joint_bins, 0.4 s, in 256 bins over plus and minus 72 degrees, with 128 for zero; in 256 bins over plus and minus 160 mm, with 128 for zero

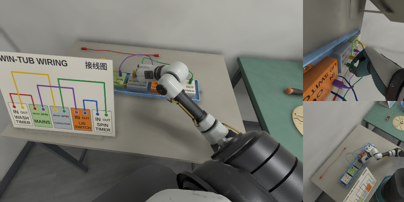R joints 5 35 122 38 -55 -67, 532 -324 73, 75 -34 -57, 40 92 -3, 1, tips 14 35 125, 16 59 126, 7 45 65, -10 42 57, -22 41 52. Torso joints 315. Base. Camera 82 -48 557, 48 -36 -80, -56 -83 3

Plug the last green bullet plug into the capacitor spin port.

128 128 128 128 128 128 1 128 128 128 128 128 128 128 128 128 128 128 128 128 128 128 128 128 128 128
